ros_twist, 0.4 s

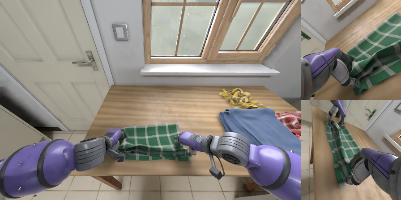R 359 -153 817, 3 2 -100, 71 71 4, 37, tips 15 21 124, 21 73 125, 4 73 125, -12 74 122. L 381 151 816, 1 0 -100, -100 4 -1, 48, tips 15 -15 124, 21 -77 125, 4 -81 125, -13 -74 122. Base. Head 0 43. Camera 171 0 1312, 73 0 -68, 0 -100 0

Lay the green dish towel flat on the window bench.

right_twist: {linear: {x: -0.001, y: -0.001, z: 0.026}, angular: {x: 0.00, y: 0.00, z: 0.00}}
right_gripper: {position: 0.038}
right_thumb: {thumb_x: 0.001, thumb_y: -0.004, thumb_z: 0.000}
right_index: {index_x: -0.001, index_y: 0.002, index_z: 0.000}
right_middle: {middle_x: 0.000, middle_y: 0.003, middle_z: 0.000}
right_ring: {ring_x: 0.000, ring_y: 0.000, ring_z: 0.000}
left_twist: {linear: {x: -0.001, y: -0.001, z: 0.025}, angular: {x: 0.00, y: 0.00, z: 0.00}}
left_gripper: {position: 0.054}
left_thumb: {thumb_x: 0.000, thumb_y: 0.009, thumb_z: 0.000}
left_index: {index_x: 0.000, index_y: -0.008, index_z: 0.000}
left_middle: {middle_x: 0.000, middle_y: -0.004, middle_z: 0.000}
left_ring: {ring_x: 0.000, ring_y: -0.022, ring_z: 0.000}
cmd_vel: {linear: {x: 0.000, y: 0.000}, angular: {z: 0.000}}
head: {pan: 0.00, tilt: 0.00}
